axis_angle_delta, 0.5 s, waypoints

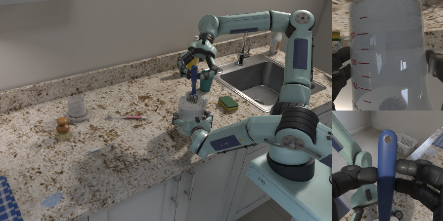R 280 -531 310, 72 56 -40, 62 -79 1, 19, tips 0 -23 158, 15 18 160, -15 19 160. L 222 -573 77, -49 -83 -26, 86 -50 0, 105, tips 0 65 177, 15 -61 178, -15 -62 178. Camera 1007 270 897, -50 -65 -57, -82 56 8

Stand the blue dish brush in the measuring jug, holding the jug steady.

right position: -0.6 -0.8 -10.0; rotation: 0.19 0.97 -0.17 0.4; gripper: 0.4; thumb: 0.0 1.1 -0.5; index: 0.0 -1.0 -0.4; middle: 0.0 -1.1 -0.6
left position: 0.0 0.1 0.0; rotation: 0.03 0.18 -0.98 0.4; gripper: 9.0; thumb: 0.0 -1.3 0.0; index: 0.0 1.0 0.0; middle: 0.0 0.9 0.0
